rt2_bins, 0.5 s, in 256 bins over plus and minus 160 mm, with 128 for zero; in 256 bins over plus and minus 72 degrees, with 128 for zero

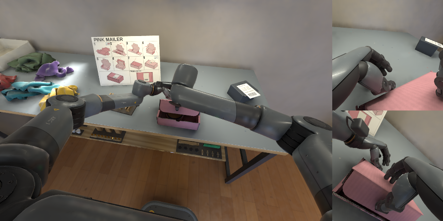R 577 32 136, -12 0 -99, 99 0 -12, 57, tips 18 3 123, 26 77 125, 6 77 124, -13 40 66. L 689 54 54, -16 -76 -63, -98 21 -1, 23, tips 17 -27 124, 25 -67 125, 6 -67 125, -13 -40 66. Base. Head 10 50. Camera 125 14 608, 63 11 -77, 17 -98 0

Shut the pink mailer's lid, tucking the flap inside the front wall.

0 125 127 115 128 106 128 157 129 134 129 128 129 128 128 129 128 128 128 126 128 128 128 128 128 128 181 128 129 128 128 128 128 128 128 128 128 128 128 128 128 128 128 128
